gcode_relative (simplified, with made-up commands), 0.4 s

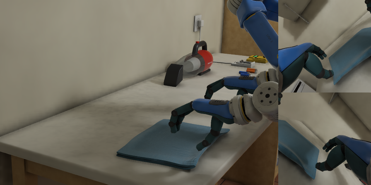R 461 49 79, 48 -14 -87, 83 -25 50, 55, tips 15 12 124, 21 82 125, 4 82 125. L 530 281 77, 48 -14 -87, -83 26 -50, 55, tips 15 -12 124, 21 -82 126, 4 -82 125. Base. Camera 484 1251 446, 16 -95 -26, -98 -18 2

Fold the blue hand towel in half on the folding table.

T1 G91 G1 X-17.9 Y-11.7 Z68.2 A0.8 B2.8 C0.1 S55.0
T2 G91 G1 X-7.8 Y18.8 Z68.1 A1.0 B2.8 C0.1 S55.1
